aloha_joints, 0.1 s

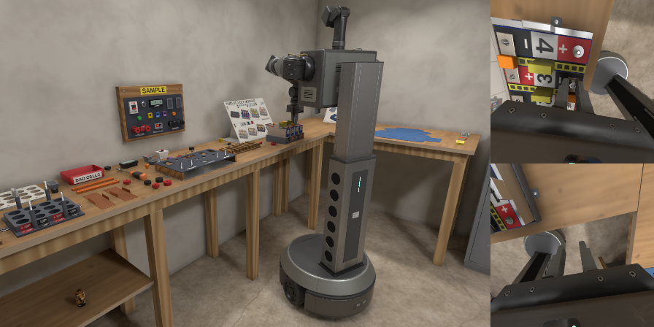R joints 106 38 -118 109 -69 6 -44, 501 -290 1033, 0 0 -100, 38 -92 0, 27. L joints 95 -16 -115 72 -65 13 -73, 493 -83 972, 0 0 -100, -96 -29 0, 14. Torso joints 839. Base. Camera -1140 1154 1321, 84 -44 -30, -46 -89 0
[1.661, -0.281, -2.016, 1.265, -1.143, 0.222, -1.274, 0.13, 1.851, 0.670, -2.062, 1.896, -1.205, 0.110, -0.770, 0.24, 0.839, 0.000, 0.000, 0.000]

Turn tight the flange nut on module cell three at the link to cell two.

[1.685, -0.275, -1.999, 1.281, -1.156, 0.234, -1.266, 0.23, 1.851, 0.670, -2.062, 1.896, -1.205, 0.110, -0.770, 0.24, 0.839, 0.000, 0.000, 0.000]
